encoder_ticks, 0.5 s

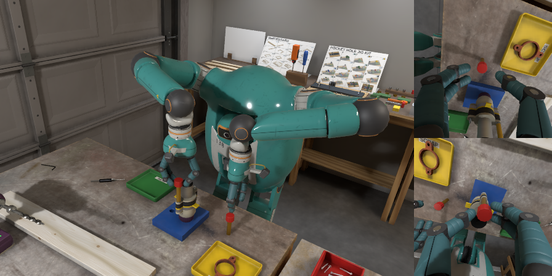R joints 119 30 -89 73 113 -85 136, 491 30 187, -1 -1 -100, 34 -94 0, 24, tips 0 -21 145, 12 21 147, -12 20 146. L joints 109 68 -91 116 -76 77 81, 410 171 130, 0 0 -100, 98 21 0, 41, tips 0 30 145, 12 -29 147, -12 -29 147. Torso joints 472. Base. Camera 1101 511 721, -75 -48 -45, -56 83 4
3402,2388,1036,2880,3335,1081,3591,24,0,-21,145,12,21,147,-12,20,146,3291,2818,1013,3371,1178,2921,2968,41,0,30,145,12,-29,147,-12,-29,147,472,0,0,2048

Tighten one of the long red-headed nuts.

3359,2391,1109,2889,3274,1037,2843,30,0,-23,145,12,23,147,-12,23,147,3291,2818,1013,3372,1179,2921,2968,42,0,30,146,12,-29,147,-12,-29,147,472,0,0,2048
